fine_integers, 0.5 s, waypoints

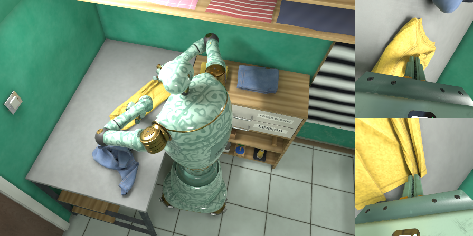R 490 -224 28, 49 -2 -87, 87 -5 49, 3. L 449 109 35, 56 26 -79, 71 33 62, 3. Base. Camera -419 635 1501, 36 -40 -84, -77 -64 -2
49025,-22387,2799,19812,18775,5072,276,44920,10863,3548,14377,22583,7784,262,0,0,0

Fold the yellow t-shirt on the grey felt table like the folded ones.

48732,-22348,2852,19921,18891,4919,1076,44614,10708,3614,14506,22785,7492,1762,-3,1,0
